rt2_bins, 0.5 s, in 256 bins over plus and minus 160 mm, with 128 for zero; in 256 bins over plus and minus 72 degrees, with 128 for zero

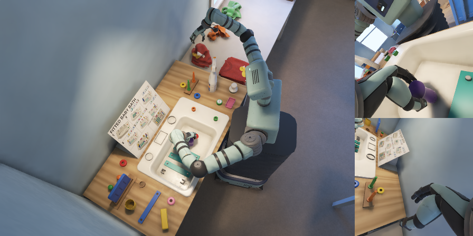R 497 -424 393, 0 0 -100, 91 42 0, 50, tips 12 8 105, 18 71 106, 3 71 105. L 430 159 73, -1 1 -100, 63 77 0, 44, tips 12 -11 104, 18 -68 106, 4 -67 105. Base. Camera 252 766 1597, 18 -44 -88, -97 -24 -8

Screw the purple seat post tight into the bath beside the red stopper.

0 128 128 128 128 128 128 97 128 128 128 128 128 128 128 128 128 128 128 127 128 127 216 116 128 128 128 128 128 128 128 128 128 128 128 128
